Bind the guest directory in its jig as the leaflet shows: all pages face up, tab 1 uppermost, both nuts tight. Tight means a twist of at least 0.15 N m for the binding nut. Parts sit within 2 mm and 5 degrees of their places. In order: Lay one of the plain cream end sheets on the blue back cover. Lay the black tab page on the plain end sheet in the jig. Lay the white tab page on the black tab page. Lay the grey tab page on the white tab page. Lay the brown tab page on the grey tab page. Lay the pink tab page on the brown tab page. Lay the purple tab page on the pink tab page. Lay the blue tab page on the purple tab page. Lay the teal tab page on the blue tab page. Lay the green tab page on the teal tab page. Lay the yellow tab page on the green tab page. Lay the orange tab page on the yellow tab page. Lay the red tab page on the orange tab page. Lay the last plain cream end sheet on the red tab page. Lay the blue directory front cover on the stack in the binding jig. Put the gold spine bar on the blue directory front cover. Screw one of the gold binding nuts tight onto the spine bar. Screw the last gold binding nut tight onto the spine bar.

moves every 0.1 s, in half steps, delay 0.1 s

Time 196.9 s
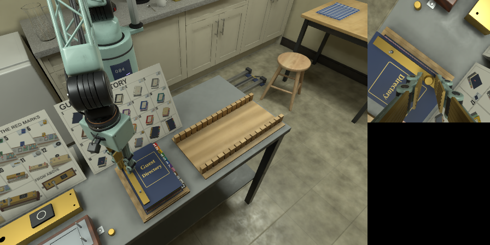C548 R441667352500600500407500538029e417505438

R500500500500420500500
R500500500500420500500
R500500500500420500500
R500500500500420500500
R500500500500420500500
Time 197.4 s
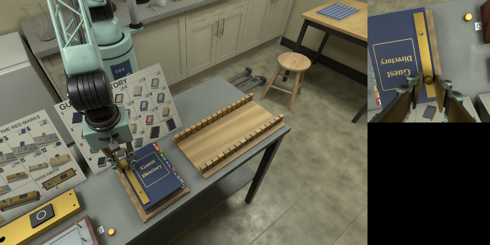C548 R441667352500600500407500463029e417505437

R501500498500422500500
R501500498500420500500
R500500500500420500500
R500498500500422500500
R500498500498422499500
